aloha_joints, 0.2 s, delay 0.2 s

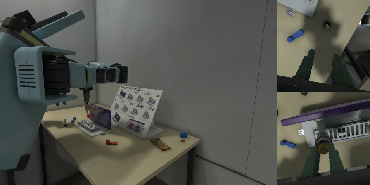R joints 119 16 -85 97 90 -95 103, 479 -20 179, 0 0 -100, -39 -92 -1, 18. L joints 115 40 -85 122 89 -95 -23, 416 146 152, -1 1 -100, -97 25 1, 35. Torso joints 378. Base. Camera -307 -712 376, 92 36 -14, 37 -93 1
[2.003, 0.695, -1.478, 2.126, 1.549, -1.653, -0.397, 0.32, 2.079, 0.287, -1.486, 1.688, 1.578, -1.650, 1.804, 0.17, 0.378, 0.000, 0.000, 0.000]

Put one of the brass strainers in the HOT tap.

[2.003, 0.695, -1.478, 2.126, 1.549, -1.652, -0.397, 0.32, 2.077, 0.289, -1.513, 1.691, 1.572, -1.624, 1.804, 0.12, 0.378, 0.000, 0.000, 0.000]
